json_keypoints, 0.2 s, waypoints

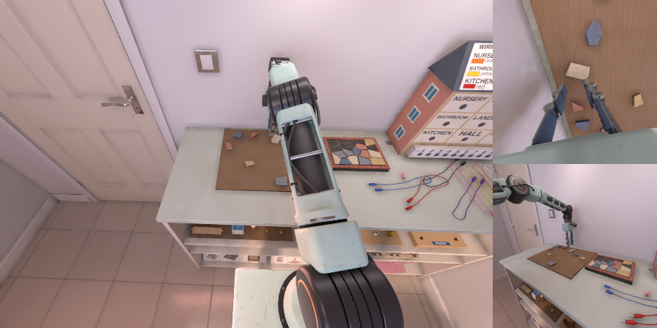R 716 44 72, 0 0 -100, -100 -5 0, 41. Base. Camera -5 138 707, 62 2 -78, 3 -100 0
{"arm": {"points": [715.8, 44.2, 192.0, 746.0, 45.3, 71.9, 685.5, 42.2, 72.0]}, "base": [0.0, 0.0, 0.000]}

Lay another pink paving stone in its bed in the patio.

{"arm": {"points": [716.0, 43.0, 191.8, 746.2, 44.1, 71.7, 685.6, 41.1, 71.8]}, "base": [-0.1, 28.8, 0.000]}
